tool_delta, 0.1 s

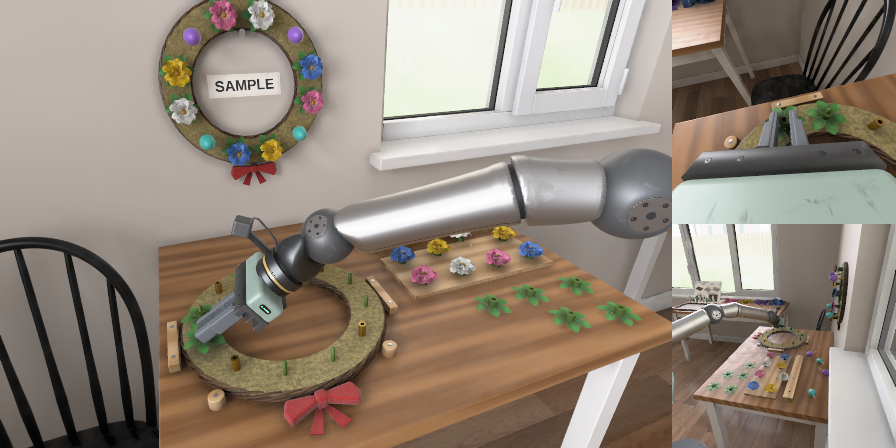R -188 400 466, -79 59 -16, -20 0 98, 15. Base. Camera 454, 0 45 89, 100 0 0

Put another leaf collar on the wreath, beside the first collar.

R496501502500500500485 B500500500
